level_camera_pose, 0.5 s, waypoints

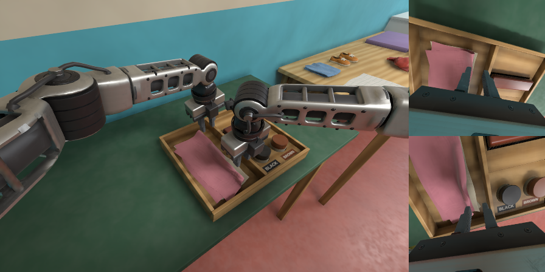R 104 399 326, 8 99 15, 82 -15 55, 26. L 10 401 469, 8 99 15, 82 -15 55, 26. Base. Camera 481, 0 69 72, 100 0 0
R526600331508599515582485555026 L502600367508599515582485555026 B500500500

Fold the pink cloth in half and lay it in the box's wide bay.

R526596331508599515582485555066 L502595367508599515582485555066
